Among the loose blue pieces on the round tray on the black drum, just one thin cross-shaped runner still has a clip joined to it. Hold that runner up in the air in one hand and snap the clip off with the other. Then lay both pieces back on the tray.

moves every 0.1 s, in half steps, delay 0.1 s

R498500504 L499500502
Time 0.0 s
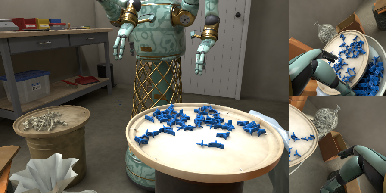C517 R483526453500600500454500411080t513490603i518589604m503590605e455466513 L554542459500600500546500589080t513510603i518411604m503411605e559446485

Lm500501500
Li498500500m500516499
Li496500500m500537488
Li496500500m501547468
Li497500500m502535463
hold
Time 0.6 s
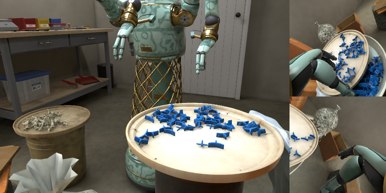C517 R483526453500600500454500411080t513490603i518589604m503590605e455466513 L554542459500600500546500589064t513510603i514411604m504455584e559446485

hold
Lm500501494
Lm500500496
Rm500499500
Ri498500500m500484499
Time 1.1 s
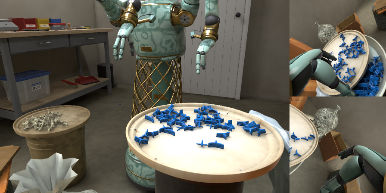C517 R483526453500600500454500411080t513490603i518589604m503590605e455466513 L554542459500600500546500589060t513511603i513411604m505464563e559446485

Ri496500500m500463488
Ri496500500m501453468
Ri497500500m502465463
hold
hold
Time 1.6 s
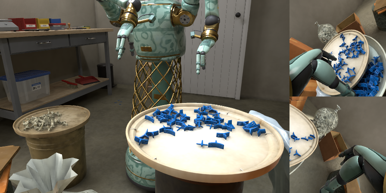C517 R483526453500600500454500411061t513490603i513589604m505538572e455466513 L554542459500600500546500589061t513511603i513411604m505464563e559446485

Rm500499494
Rt500501500m500500496 Lt500499500
R501496503t500509501i500492501m500500497 L496496494498502499500t500492501i500508501
R501492503t500514501i500489501 L494492477496504496500t500489498i500511497
R498486504t500515501i500486501 L488486456493508492500t500486492i500514490
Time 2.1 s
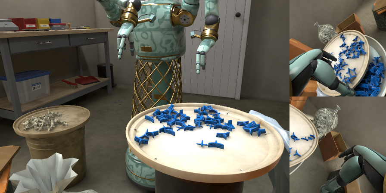C517 R483525453500600500454500411052t513495604i513584605m505536563e455466513 L554542457500600500547500588053t513506604i513416605m505464563e559446485

R498482504t500512500i500487500 L482482437491510491500t500487487i500512487
R498478504t500512500i500487500 L479478425489512490500t500490489i500510490
R501474503t500513500i500488500 L477476415487514489500t500490493i500510495
R501472503t500511500i500488500 L477472408487516487500t501491497i501510499
R500472504t500509500i500495500 L477472408485516486500t501494499i501505500
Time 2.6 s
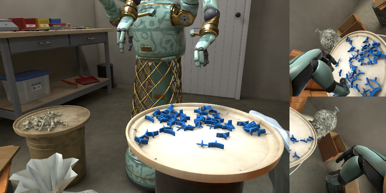C517 R483520453500600500454500411022t513515605i513563605m505536563e455463514 L549536437510599491557502582024t513487591i513436591m505464563e555446485

R498472504t500502500i500495500 L477472408484516488500i500504500e515524474
R498472504t500503500 L477470406484516488500t500499500i500502500e506530470
R498472504t500503499i500495499 L480468405484516488500e466534465
R498472504t501513496i501487496m500500498 L479468407485516486500t500497500e435540461
R498472504t500504499i500496499m500500499 L477468408485516486500t500499499i501502499m500500499
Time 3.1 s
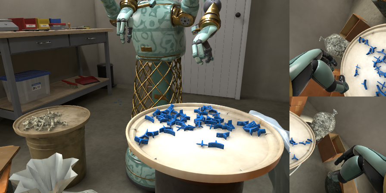C517 R483512453500600500454500411011t513522604i513555605m505536563e455461516 L543529410520595476569504572017t514482590i514442591m505464563e553451479

R500472504t500509498i501492498m500500498 L476468410485518486500t500495499i501506498m500500498
R501474503t500498501i500503501m500500501 L477470420487516487500t500499500i500501500m500500499
R501478503t499494502i499506502 L483472431487514489500i499498501
R500482504 L487476449489512490500m500500501
R500488504 L490482466490510493500
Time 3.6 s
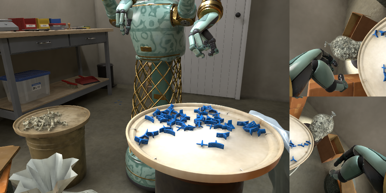C517 R483505453500600500454500411007t513525604i513553605m505536562e456458517 L537520386526589462579503561013t514479590i514443591m505464562e541466469

R498492504 L494488481494506495500
hold
Ri500501500
hold
hold
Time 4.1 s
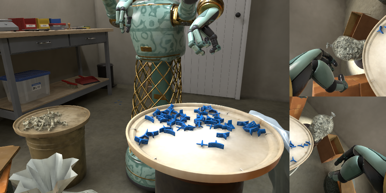C517 R483504453500600500454500411011t512522605i513556605m505536562e456458518 L536518382528587459581502558014t514480590i514442591m505464562e542474466

hold
hold
R499500506
R498500508
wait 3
R498504504 L500502509
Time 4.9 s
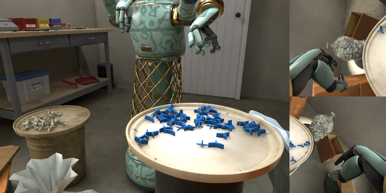C517 R483504454500600500454500411011t512522605i513556605m505536562e456457518 L537518382528587458581502558014t514480590i514442591m505464562e542474466

R498512504e502518496 L500510509e504520497
R498524504e502530496 L498522508e504534497
R500532504e502540496 L499532506e504544497
R500540504e503544495 L499540506e502548496
R498550504e501546494 L501548507e500550496
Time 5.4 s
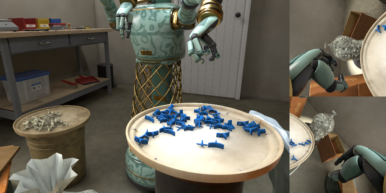C517 R483510454500600500454500411011t512522605i513556605m505536562e456462518 L536524382528587458581502558014t514480590i514442591m505464562e542478466

R498544504e502542496 L500542509e501546498
R500538504498500499500e502544496 L500540509e501546498
R500536504e502544496 L500536509e502548496
R498538504e504544496 L500536509e502548496
R499540502e504546496 L499538506e502550496
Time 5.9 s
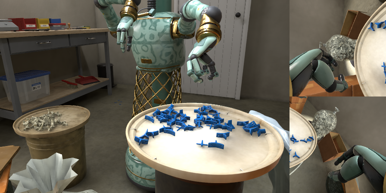C517 R483521454500600500454500411011t512522605i513556605m505536562e455473518 L536536382527587458581502558014t514480590i514442591m505464562e542489466

R501538503e504546496 L499538506e502550496
R500540504e503546495 L501540507e502548496
R498538504e502544496 L501538507e501548498
R498536504e504542497 L501536507e502548496
R500536504e504544496 L498534508e501546498
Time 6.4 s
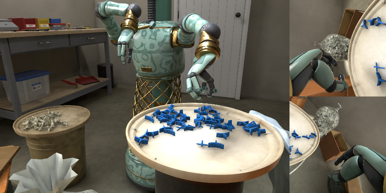C517 R483532454500600500454500411011t512522605i513556605m505536562e455484517 L537547382528587458581502558014t514480590i514442591m505464562e542500466

R500538504e504546496 L498538508e501548498
R498540504e504546496 L499540506e502550496
R499540502e503546495 L501540507e502550496
R499540502e503546495 L501540507e502548496
R498538504e504544497 L499536506e502548496
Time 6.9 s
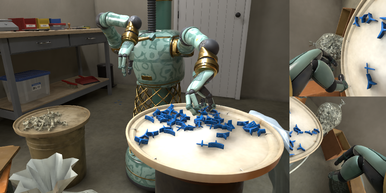C517 R483543454500600500454500411011t512522605i513556605m505536562e455495517 L537558382528587458581502558014t514480590i514442591m505464562e542511466

R498540504e504544497 L499538506e502548496
R500538504e503544495 L499538506e501548498
R500536504e503544495 L501536507e501546498
R499532502e504542497 L501532507e503546499
R499524502e505538498 L499524506e503542499
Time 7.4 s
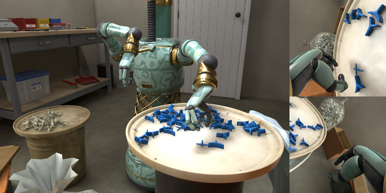C517 R483554454500600500454500411011t512522605i513556605m505536562e455505517 L537568382528587458581502558014t514480590i514442591m505464562e542522466

R498514504e504526497 L499512506e503530499
hold
hold
hold
hold
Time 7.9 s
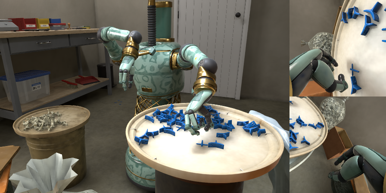C517 R483556454500600500454500411011t512522605i513556605m505536562e456510518 L536571382528587458581502558014t514480590i514442591m505464562e542526466

hold
L504516506503500499500
L505530507505498498500
L504534506
L501530507
L501524507
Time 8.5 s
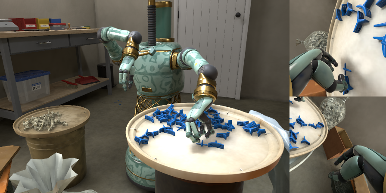C517 R483556454500600500454500411011t512522605i513556605m505536562e456510518 L537577382529588461581500559014t514480590i514442591m505464562e543530465

L498516508
L499510506
hold
L501502507
hold
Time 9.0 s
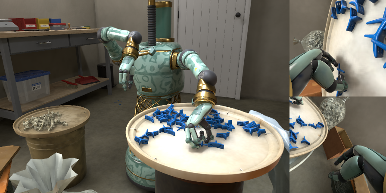C517 R483556454500600500454500411011t512522605i513556605m505536562e456510518 L537580382529587461581500559014t514480590i514442591m505464562e543531465

hold
L499498506
hold
Lt501495500i501505500
hold
L498498508i501505500
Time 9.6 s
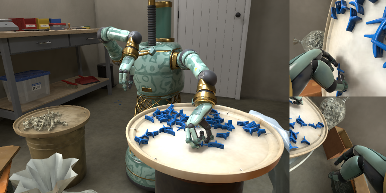C517 R483556454500600500454500411011t512522605i513556605m505536562e456510518 L537580382529587461581500559013t514479590i514443592m505464562e543531465

Li500505500
Lt500498500i500505500
Li500505500
Lt500497500i501505500
Lt500497500i501505500
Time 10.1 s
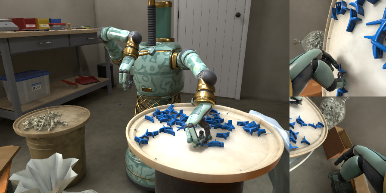C517 R483556454500600500454500411011t512522605i513556605m505536562e456510518 L537580382529587461581500559004t515474590i515451592m505464562e542531465

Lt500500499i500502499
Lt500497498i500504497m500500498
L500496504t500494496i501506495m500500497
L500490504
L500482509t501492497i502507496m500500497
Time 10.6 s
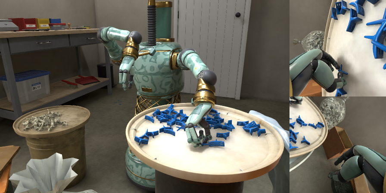C517 R483556454500600500454500411011t512522605i513556605m505536562e456510518 L537580382528587461581500559003t515474590i515453592m505464561e542531465

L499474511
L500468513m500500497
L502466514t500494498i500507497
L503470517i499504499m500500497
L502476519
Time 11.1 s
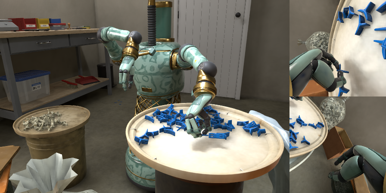C517 R483556454500600500454500411011t512522605i513556605m505536562e456510518 L537573383528587461581500559001t515472590i517455590m505463557e542526467

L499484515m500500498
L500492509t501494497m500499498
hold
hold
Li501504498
